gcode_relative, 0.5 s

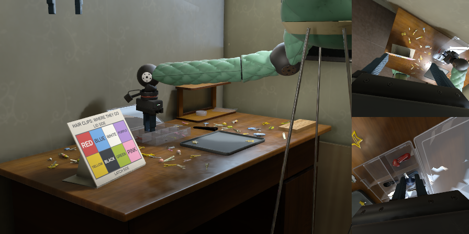R 786 -381 28, 0 0 -100, 92 -39 0, 23. L 849 -6 470, 0 0 -100, 0 -100 0, 110. Base. Camera -112 1153 450, 45 -87 -20, -89 -46 0

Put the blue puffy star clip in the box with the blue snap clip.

T1 G91 G1 X-0.3 Y-0.9 Z-7.5 A0.0 B0.0 C0.0 S28.3
